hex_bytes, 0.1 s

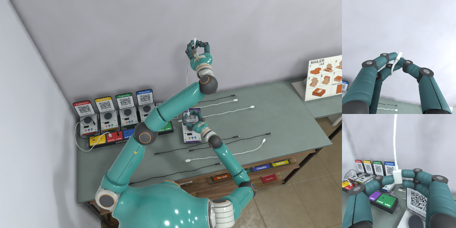R 85 1131 840, -60 -4 80, 80 0 60, 12, tips 0 -17 129, 12 12 130, -12 12 130. L 99 636 834, -12 -1 99, 88 -46 10, 0, tips 0 5 144, 12 -11 147, -12 -1 145. Base. Camera 1388, -1 80 59, 100 1 0

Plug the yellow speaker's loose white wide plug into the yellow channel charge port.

800800800800800800FFF800800800800800800800800800800800800800800800FEF800800800800800800800800800800800800
